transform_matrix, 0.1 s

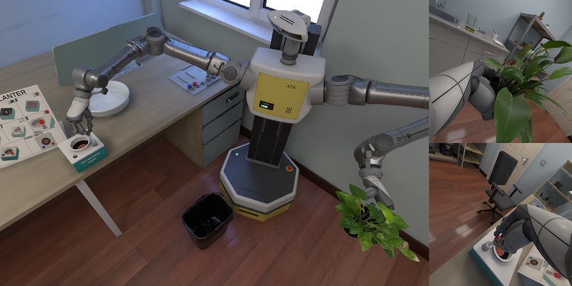R 542 -745 918, 4 3 -100, 100 -9 4, 2, tips 17 41 134, 26 60 136, 6 58 135, -11 46 60. L 619 334 982, 78 -45 -43, -50 -87 0, 71, tips 12 -8 134, 25 -100 137, 8 -92 135, -11 -47 60. Base. Camera 1055 12 1681, -62 -21 -75, -33 94 1
right matrix: 0.091 0.995 0.042 0.542 0.995 -0.092 0.027 -0.745 0.031 0.039 -0.999 0.918; gripper: 0.002; thumb: 0.017 0.041 0.134; index: 0.026 0.060 0.136; middle: 0.006 0.058 0.135; ring: -0.011 0.046 0.060
left matrix: 0.377 -0.497 0.781 0.619 -0.215 -0.867 -0.448 0.334 0.901 0.001 -0.434 0.982; gripper: 0.071; thumb: 0.012 -0.008 0.134; index: 0.025 -0.100 0.137; middle: 0.008 -0.092 0.135; ring: -0.011 -0.047 0.060
base: 0.000 0.000 0.000

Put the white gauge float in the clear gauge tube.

right matrix: 0.091 0.995 0.043 0.542 0.995 -0.092 0.027 -0.745 0.031 0.041 -0.999 0.891; gripper: 0.000; thumb: 0.016 0.055 0.129; index: 0.024 0.052 0.133; middle: 0.007 0.053 0.132
left matrix: 0.376 -0.497 0.782 0.619 -0.216 -0.868 -0.448 0.334 0.901 -0.001 -0.434 0.982; gripper: 0.056; thumb: 0.006 -0.024 0.132; middle: 0.008 -0.078 0.133
